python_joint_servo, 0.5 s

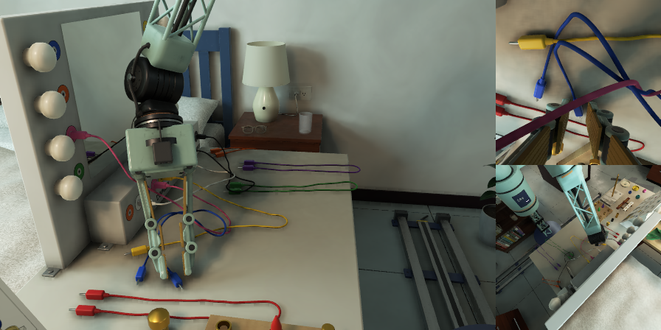R joints -9 72 82 -131 -48 35, 823 313 31, -23 53 -82, -92 -40 -1, 27. Torso joints 327. Camera 585 869 479, 17 -90 -41, -98 -17 -2
arm.servo_j([-0.153, 1.260, 1.426, -2.292, -0.832, 0.603])
arm.gripper.move(0.027)
torso.move(0.327)

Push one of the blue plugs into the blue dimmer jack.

arm.servo_j([-0.178, 1.268, 1.367, -2.422, -0.865, 0.643])
